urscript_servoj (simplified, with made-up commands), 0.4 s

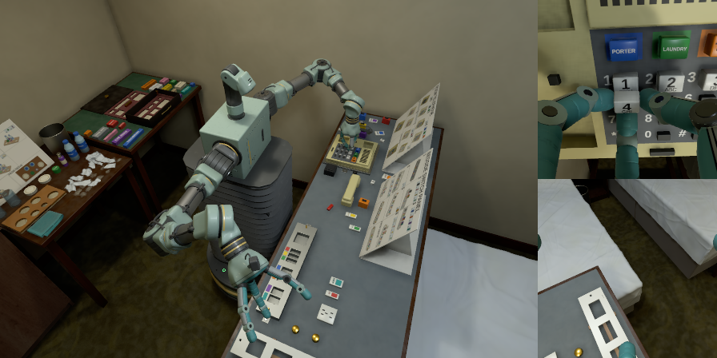R joints 151 82 -112 88 -142 91 -58, 484 -683 437, 76 -43 -49, -64 -63 -44, 142, tips 0 -82 147, 71 41 147, -71 41 147. L joints 99 71 -106 116 -121 98 -47, 404 376 50, 0 0 -100, 46 -89 0, 13, tips 0 18 147, 16 -10 147, -4 -3 146. Torso joints 289. Base. Camera 640 -961 1182, -32 62 -71, 91 41 -6
right: servoj([2.6437, 1.4352, -1.9558, 1.5356, -2.4807, 1.5846, -1.0178])
right: rq_move(0)
right: set_thumb([0.000, -0.082, 0.147])
right: set_index([0.071, 0.041, 0.147])
right: set_middle([-0.071, 0.041, 0.147])
left: servoj([1.7225, 1.2317, -1.8503, 2.0308, -2.1118, 1.7152, -0.8234])
left: rq_move(233)
left: set_thumb([0.000, 0.018, 0.147])
left: set_index([0.016, -0.010, 0.147])
left: set_middle([-0.004, -0.003, 0.146])
set_torso([0.289])
set_base([0.000, 0.000, 0.0000])

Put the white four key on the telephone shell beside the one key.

left: servoj([1.7894, 1.2365, -1.8314, 2.0357, -2.0968, 1.8022, -0.8673])
left: rq_move(255)
left: set_thumb([0.000, 0.011, 0.143])
left: set_index([0.007, -0.004, 0.142])
left: set_middle([0.005, 0.002, 0.141])
set_base([0.000, 0.000, -0.0004])
